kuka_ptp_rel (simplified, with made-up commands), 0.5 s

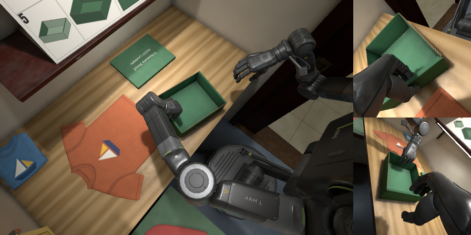R joints 23 23 -8 128 -125 93 168, 399 -128 183, 12 16 -98, 60 77 20, 52, tips 15 13 125, 21 80 126, 4 80 125, -12 81 121, -27 83 110. L joints 77 25 -92 50 117 -76 -93, 544 166 50, 3 10 -99, 34 94 10, 3, tips 15 -33 124, 19 -52 125, 4 -51 126, -12 -50 120, -28 -49 109. Torso joints 323. Base. Camera 368 413 857, 19 -31 -93, -76 -64 6

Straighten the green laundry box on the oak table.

R: GRIP(52.0)
L: PTP_REL {A1 -0.22, A2 1.39, A3 -0.14, A4 7.15, A5 -1.86, A6 6.57, A7 12.06}
L: GRIP(0.0)
